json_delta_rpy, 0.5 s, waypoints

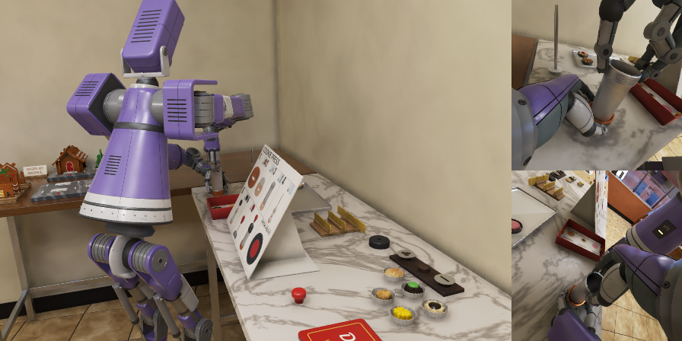R 426 8 119, 0 0 -100, -87 -49 0, 43, tips 16 17 124, 24 75 125, 6 75 125, -10 43 56. L 432 12 15, -63 -42 -65, -56 83 0, 32, tips 15 -15 124, 15 -80 125, 6 -45 63, -10 -43 56. Base. Camera -997 -921 559, 85 45 -26, 45 -89 -4

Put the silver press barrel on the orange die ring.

{"right": {"position": {"x": 0.9, "y": -0.6, "z": -1.2}, "rotation": {"roll": 0.6, "pitch": 0.0, "yaw": -60.1}, "grip": 0.30, "thumb": {"thumb_x": 1.0, "thumb_y": 10.7, "thumb_z": -2.0}, "index": {"index_x": -1.0, "index_y": -7.0, "index_z": -1.0}, "middle": {"middle_x": 0.0, "middle_y": -6.0, "middle_z": -1.0}, "ring": {"ring_x": 0.0, "ring_y": 0.1, "ring_z": 0.6}}, "left": {"position": {"x": 0.1, "y": -0.4, "z": -0.1}, "rotation": {"roll": -0.1, "pitch": 0.0, "yaw": 0.1}, "grip": 0.17, "thumb": {"thumb_x": 3.1, "thumb_y": -33.4, "thumb_z": -9.1}, "index": {"index_x": 3.5, "index_y": 33.0, "index_z": -8.8}, "middle": {"middle_x": 0.0, "middle_y": 0.0, "middle_z": -0.3}}, "base": {"forward": -0.1, "left": -0.2, "turn_left": 0.0}}
